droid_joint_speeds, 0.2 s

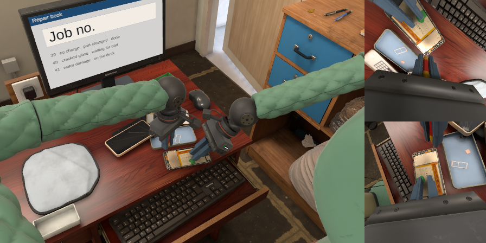R joints 82 64 -115 123 83 -24 -21, 607 -193 21, 19 65 -74, 96 -29 0, 13. L joints 83 16 -101 102 78 -79 107, 665 -126 56, 2 1 -100, -33 94 0, 13. Torso joints 651. Base. Camera 95 211 824, 58 -40 -71, -53 -85 4

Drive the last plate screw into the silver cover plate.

[0.00, 0.00, 0.00, 0.00, 0.01, 0.00, 0.00, 0.88, 0.10, -0.01, -0.11, 0.01, 0.07, 0.15, -2.05, 1.00, -0.003, 0.000, 0.000, 0.00]
